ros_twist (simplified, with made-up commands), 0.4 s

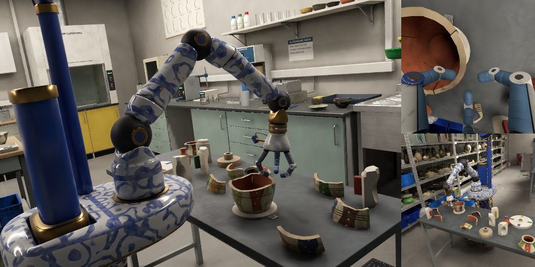R 505 -91 102, -14 4 -99, 93 -34 -14, 41, tips 0 -32 133, 23 14 132, -23 14 132. Base. Camera -279 -873 499, 53 82 -20, 82 -56 -13

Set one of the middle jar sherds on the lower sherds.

twist: {linear: {x: 0.085, y: -0.033, z: 0.000}, angular: {x: -0.03, y: -0.08, z: -1.44}}
gripper: {position: 0.044}
thumb: {thumb_x: 0.000, thumb_y: 0.007, thumb_z: -0.003}
index: {index_x: 0.000, index_y: 0.000, index_z: 0.000}
middle: {middle_x: 0.000, middle_y: 0.000, middle_z: 0.000}
cmd_vel: {linear: {x: 0.000, y: 0.000}, angular: {z: 0.000}}
